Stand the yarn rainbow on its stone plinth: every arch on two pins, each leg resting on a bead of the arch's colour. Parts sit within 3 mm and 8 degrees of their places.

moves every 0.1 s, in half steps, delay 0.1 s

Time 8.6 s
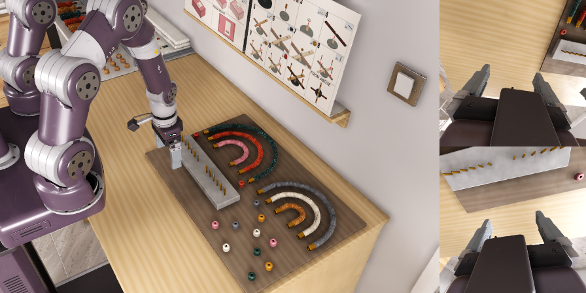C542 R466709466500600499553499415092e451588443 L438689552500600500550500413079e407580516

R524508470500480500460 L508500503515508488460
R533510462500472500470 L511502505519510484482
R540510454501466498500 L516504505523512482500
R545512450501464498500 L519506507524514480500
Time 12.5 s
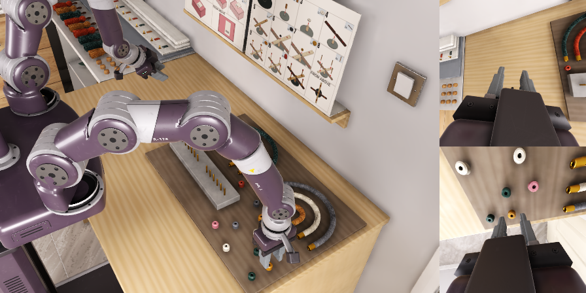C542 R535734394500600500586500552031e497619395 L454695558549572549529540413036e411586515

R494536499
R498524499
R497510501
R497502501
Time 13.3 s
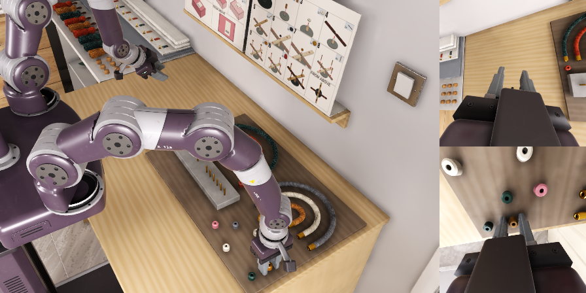C542 R535740394500600500586500552018e498624395 L454695558549572549529540413036e411586515

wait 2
R497498501499500497494
hold
R497498501500500500500
R498498499
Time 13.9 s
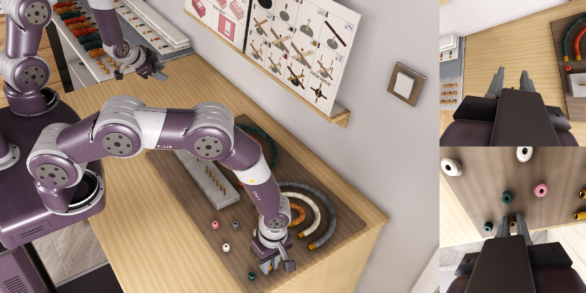C542 R535740394501600500586500552018e498623395 L454695558549572549529540413036e411587515

hold
hold
hold
R497482501
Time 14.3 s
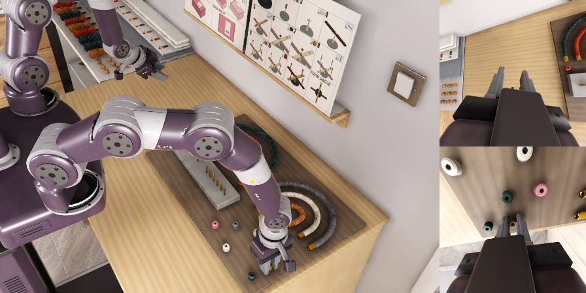C542 R535740394500600500586500552018e498623395 L454695558549572549529540413036e411587515

R494464506
R480456532
R464458565
R454466585
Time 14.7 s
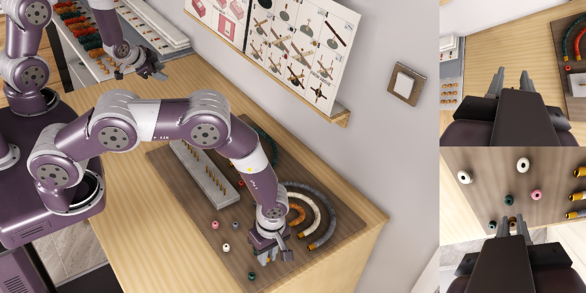C542 R531732401501600500586499551018e495615400 L454694558548572550529540413036e411587515

R449474593
R448478595
R447480596
R445482595
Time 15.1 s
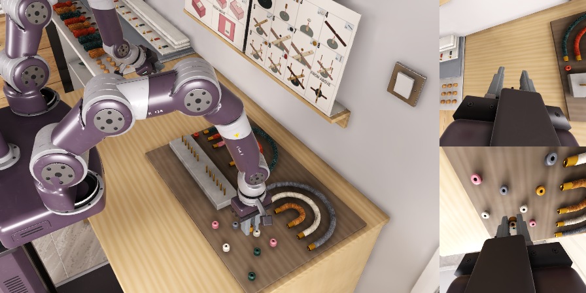C542 R521727421501600499586500551018e489608414 L454695558548572549529540413036e411587515

R445484595
R447486596
R446488598
R446488598
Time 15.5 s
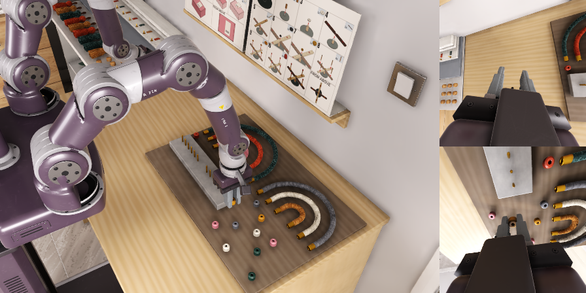C542 R509724441501600499586500551018e482604428 L453695558548572549529540413036e411586515

R445488595
R445490595
R447492596
R447494596
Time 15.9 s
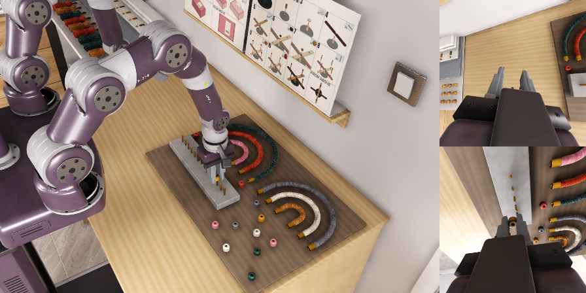C542 R498722462501600499586500552018e472604441 L453695558549572549530540413036e411586515

R447494596503500502500
R448494595
R450496587 L499498497
R460498567
